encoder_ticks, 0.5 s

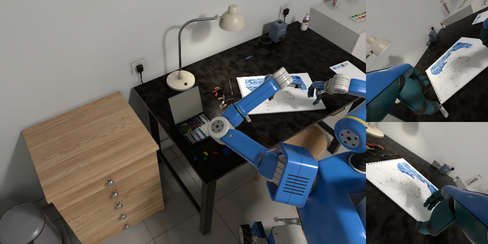R joints 71 58 -59 113 -123 80 -108, 588 -104 125, 0 7 -100, 100 0 0, 41, tips 15 19 124, 21 75 125, 4 76 125. L joints 62 50 -31 116 52 -103 57, 574 143 208, 5 1 -100, -100 0 -5, 33, tips 15 -14 124, 16 -80 126, 6 -44 74. Torso joints 450. Base. Camera -471 628 1252, 65 -5 -75, -9 -100 -2
2861,2702,1380,3336,646,2961,814,41,15,19,124,21,75,125,4,76,125,2752,2622,1693,3369,2636,875,2695,33,15,-14,124,16,-80,126,6,-44,74,450,0,0,2048

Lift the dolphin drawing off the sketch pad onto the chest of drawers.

2821,2710,1378,3244,643,2859,742,47,15,16,124,21,77,125,4,78,125,2811,2475,1538,3331,2417,920,2784,34,15,-13,124,16,-81,126,6,-44,74,450,0,0,2048
